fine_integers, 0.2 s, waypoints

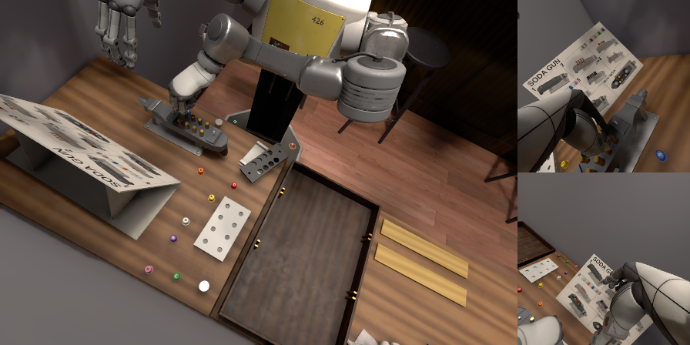R 514 -258 374, 0 0 -100, 100 0 0, 104, tips 9 -10 133, 25 112 135, 7 113 135, -11 113 131. L 455 -215 136, 1 -2 -100, -86 51 -2, 5, tips 16 -36 134, 17 -67 135, 6 -47 80, -11 -43 71. Base. Camera 882 40 766, -46 1 -89, -34 92 19
51429,-25770,37424,-22191,-22200,27,10370,876,-998,13307,2491,11225,13492,654,11268,13534,-1140,11308,13135,45509,-21466,13614,15597,-27241,330,524,1608,-3560,13422,1694,-6697,13539,638,-4712,7997,-1058,-4325,7103,0,0,0

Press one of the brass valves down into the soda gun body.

51404,-25841,37405,-22198,-22204,19,10370,876,-993,13308,2491,11221,13493,654,11266,13535,-1140,11305,13136,45469,-21415,13538,17469,-26114,116,0,1706,-3945,13422,1738,-6250,13540,622,-4751,8052,-1061,-4367,7056,18,-2,0
